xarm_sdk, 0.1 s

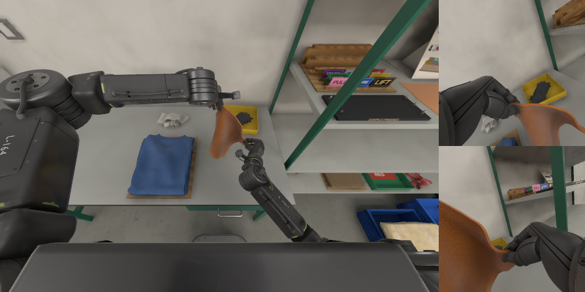R 505 -119 364, 78 36 -51, 52 -83 21, 0, tips 14 30 106, 18 43 106, 5 43 106, -10 38 102, -23 40 92. L 555 -3 508, 15 -20 -97, -99 -3 -14, 0, tips 12 -34 105, 19 -44 106, 3 -40 106, -10 -38 102, -24 -40 91. Base. Head 0 54. Camera 126 0 862, 58 0 -82, 0 -100 0
right.set_servo_cartesian([504.5, -118.9, 364.1, 158.0, -56.4, 50.5])
right.set_gripper_position(5)
right.move_thumb(14.0, 29.8, 106.0)
right.move_index(18.3, 43.1, 105.8)
right.move_middle(4.9, 42.6, 106.4)
right.move_ring(-10.2, 38.0, 101.7)
right.move_little(-22.8, 39.8, 91.8)
left.set_servo_cartesian([554.5, -3.3, 508.1, -171.6, -11.5, -90.2])
left.set_gripper_position(0)
left.move_thumb(11.8, -33.8, 105.2)
left.move_index(19.3, -44.2, 106.2)
left.move_middle(3.2, -39.8, 106.1)
left.move_ring(-10.3, -37.9, 102.4)
left.move_little(-23.7, -39.9, 91.3)
base.move(0.0, 0.0, 0.0)
head.move(-0.1, 54.5)

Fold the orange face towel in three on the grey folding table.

right.set_servo_cartesian([507.3, -130.2, 374.4, 158.6, -49.1, 58.1])
right.set_gripper_position(2)
right.move_thumb(17.3, 68.8, 84.0)
right.move_index(14.9, 21.1, 95.1)
right.move_middle(4.0, 31.1, 99.8)
right.move_ring(-10.2, 38.3, 101.7)
right.move_little(-22.9, 40.5, 91.8)
left.set_servo_cartesian([550.0, 9.9, 497.4, -172.4, -12.0, -90.5])
left.move_thumb(17.4, -70.6, 84.1)
left.move_index(15.7, -23.9, 95.7)
left.move_middle(4.9, -28.6, 98.8)
left.move_ring(-10.0, -38.1, 102.3)
left.move_little(-23.5, -39.8, 91.2)
